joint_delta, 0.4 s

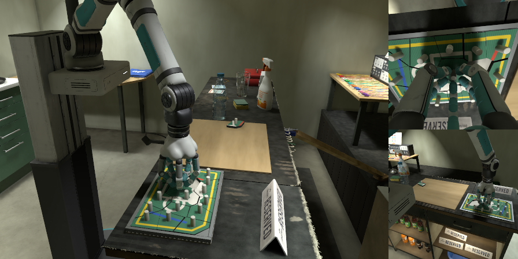R joints 41 49 94 0 37 -69, 487 -374 45, 0 0 -100, 89 46 0, 24, tips 0 -20 146, 19 -6 146, 12 16 147, -12 16 146, -19 -6 146. Torso joints 911. Base. Camera 614 -1094 505, -11 92 -38, 99 12 0

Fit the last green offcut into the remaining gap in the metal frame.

R451425556500518554499t500500499i500500500m500500499r500500500l500499499
